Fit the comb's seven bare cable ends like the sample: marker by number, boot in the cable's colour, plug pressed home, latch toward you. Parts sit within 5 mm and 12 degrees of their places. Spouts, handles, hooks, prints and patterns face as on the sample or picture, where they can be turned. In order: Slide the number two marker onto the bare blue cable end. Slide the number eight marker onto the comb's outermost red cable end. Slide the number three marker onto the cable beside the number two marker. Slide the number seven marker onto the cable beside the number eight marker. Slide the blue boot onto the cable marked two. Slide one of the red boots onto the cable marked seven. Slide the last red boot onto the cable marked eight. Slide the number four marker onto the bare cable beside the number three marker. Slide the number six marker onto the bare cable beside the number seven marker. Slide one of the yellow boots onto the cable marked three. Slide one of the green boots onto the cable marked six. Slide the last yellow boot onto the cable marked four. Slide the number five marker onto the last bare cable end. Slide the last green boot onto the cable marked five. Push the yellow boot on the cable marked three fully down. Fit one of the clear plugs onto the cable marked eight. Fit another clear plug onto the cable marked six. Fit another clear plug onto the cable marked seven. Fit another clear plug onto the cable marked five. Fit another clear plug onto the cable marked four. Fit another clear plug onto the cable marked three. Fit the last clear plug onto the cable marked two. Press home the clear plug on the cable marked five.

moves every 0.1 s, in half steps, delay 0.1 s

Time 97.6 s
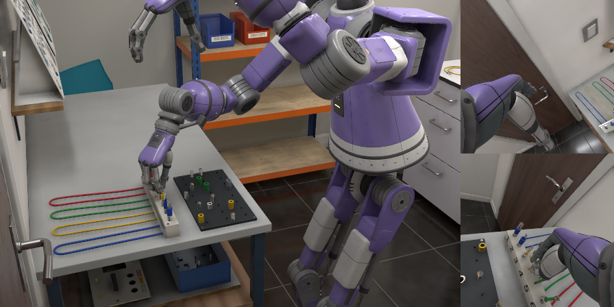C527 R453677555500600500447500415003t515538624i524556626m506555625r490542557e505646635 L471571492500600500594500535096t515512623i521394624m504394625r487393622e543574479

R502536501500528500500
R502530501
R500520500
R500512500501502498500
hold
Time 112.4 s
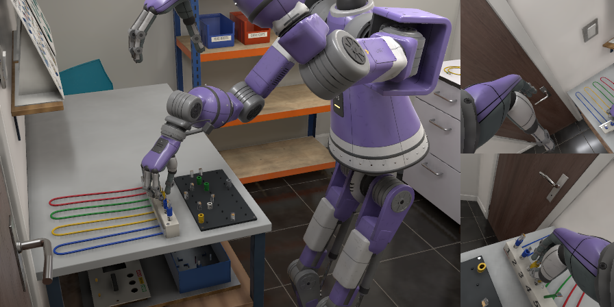C527 R455677547500600500435500424015t515532624i524562625m507562625r490541564e508649627 L471571492500600500594500535096t515512623i521394624m504394625r487393622e543574479

R531456541
R548484562
R558510575
R559522576
R559528576
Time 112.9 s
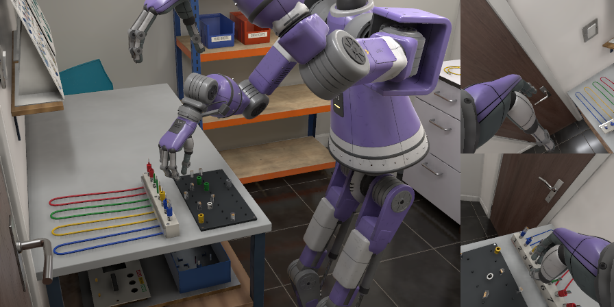C527 R465670559500600500435499424016t515531624i524562625m507562625r490540566e512651639 L471571492500600501594500535096t515512623i521394624m504394625r487393622e543574479

R556530571
R546528561
R533520542
R518512525
hold
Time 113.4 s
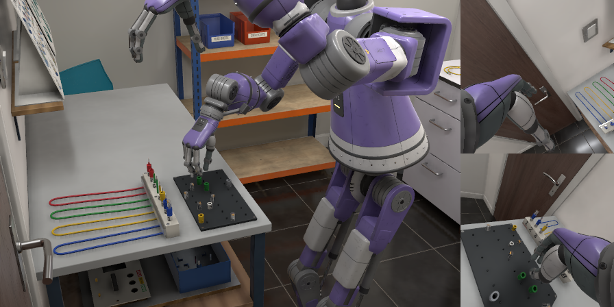C527 R478677577500600499435499424016t515531624i524562625m507562625r490540566e525653659 L471571492500600500594500535096t515512623i521394624m504394625r487393622e543574479

R502502501
hold
hold
R503516503
R507532503
R509544505
